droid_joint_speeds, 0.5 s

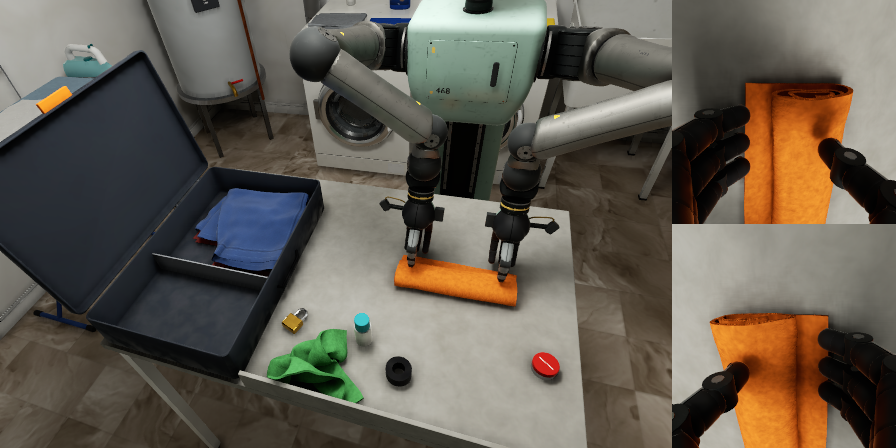R joints 113 10 -125 124 -58 -14 18, 451 -57 51, 31 -1 -95, -95 -1 -31, 53, tips 0 -36 145, 23 34 147, 0 34 147, -23 34 147. L joints 108 32 -121 131 -66 -21 5, 447 149 53, 31 1 -95, 95 0 31, 52, tips 0 36 145, 23 -34 146, 0 -34 146, -23 -34 146. Torso joints 685. Base. Camera 1142 62 853, -65 -30 -70, -32 94 -10

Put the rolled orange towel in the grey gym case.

[0.05, 0.13, 0.10, -0.34, 0.00, 0.76, -0.40, 0.58, 0.000, 0.000, 0.000, 0.000, 0.000, 0.000, 0.000, 0.000, 0.000, 0.000, 0.000, 0.000, 0.08, 0.03, 0.13, -0.36, -0.06, 0.79, -0.33, 0.59, 0.000, 0.000, 0.000, 0.000, 0.000, 0.000, 0.000, 0.000, 0.000, 0.000, 0.000, 0.000, 0.000, 0.000, 0.000, 0.000]
